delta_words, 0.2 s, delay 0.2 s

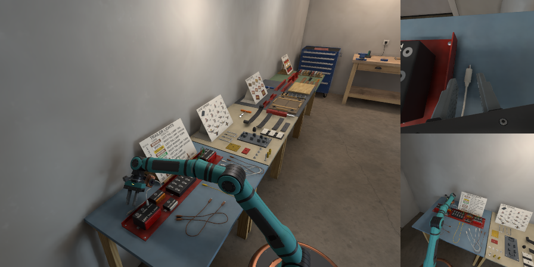R -404 987 951, -20 75 -63, -95 1 30, 30. Base. Camera 1859, -1 49 87, 100 1 0

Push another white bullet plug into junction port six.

R left 7 down 35 near 20 ccw 1 B500500500
